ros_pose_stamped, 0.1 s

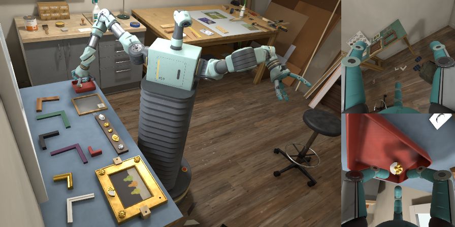R 5 -649 48, -5 -39 -92, 78 -60 21, 42, tips 0 -30 132, 25 14 132, -25 14 133. L 199 621 440, 61 64 -47, 72 -70 -3, 142, tips 0 82 147, 71 -41 147, -71 -41 147. Base. Camera 1356 246 1053, -78 -13 -62, -25 96 12
right_pose: {position: {x: 0.0052, y: -0.6489, z: 0.0481}, orientation: {x: 0.886, y: 0.416, z: -0.111, w: 0.171}}
right_gripper: {position: 0.0419}
right_thumb: {thumb_x: 0.0000, thumb_y: -0.0295, thumb_z: 0.1321}
right_index: {index_x: 0.0250, index_y: 0.0141, index_z: 0.1324}
right_middle: {middle_x: -0.0249, middle_y: 0.0143, middle_z: 0.1328}
left_pose: {position: {x: 0.1986, y: 0.6206, z: 0.4403}, orientation: {x: -0.792, y: -0.325, z: -0.471, w: 0.213}}
left_gripper: {position: 0.1421}
left_thumb: {thumb_x: 0.0000, thumb_y: 0.0820, thumb_z: 0.1466}
left_index: {index_x: 0.0711, index_y: -0.0410, index_z: 0.1465}
left_middle: {middle_x: -0.0711, middle_y: -0.0410, middle_z: 0.1465}
base: {forward: 0.0000, left: 0.0000, turn_left: 0.000}

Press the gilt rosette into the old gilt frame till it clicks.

right_pose: {position: {x: 0.0493, y: -0.6322, z: 0.0760}, orientation: {x: 0.912, y: 0.352, z: -0.087, w: 0.192}}
right_gripper: {position: 0.0425}
right_thumb: {thumb_x: 0.0000, thumb_y: -0.0296, thumb_z: 0.1326}
right_index: {index_x: 0.0259, index_y: 0.0144, index_z: 0.1328}
right_middle: {middle_x: -0.0251, middle_y: 0.0143, middle_z: 0.1328}
left_pose: {position: {x: 0.1987, y: 0.6210, z: 0.4402}, orientation: {x: -0.792, y: -0.326, z: -0.471, w: 0.213}}
base: {forward: 0.0001, left: 0.0000, turn_left: 0.000}
